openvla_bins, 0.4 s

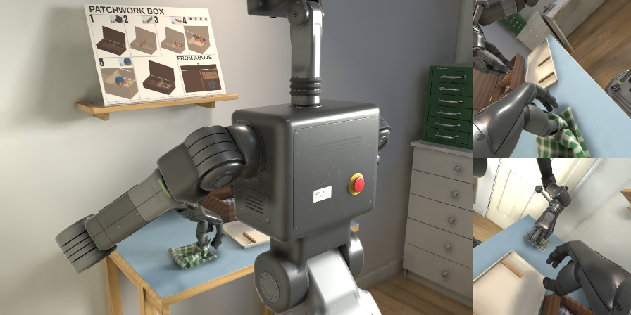R 20 122 1375, -16 98 13, -79 -5 -61, 27, tips 15 26 124, 24 68 126, 6 68 125, -10 40 66, -21 39 59. L -80 259 1242, 0 94 33, -78 21 -59, 20, tips 15 -29 125, 24 -64 126, 6 -64 125, -10 -40 66, -21 -39 59. Base. Camera 604, -2 -97 -26

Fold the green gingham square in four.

128 128 128 128 128 128 71 128 128 128 128 128 128 128 128 128 128 128 128 128 128 128 125 129 126 123 127 133 34 128 125 128 128 132 128 128 130 128 128 128 129 128 129 128 128 128 128
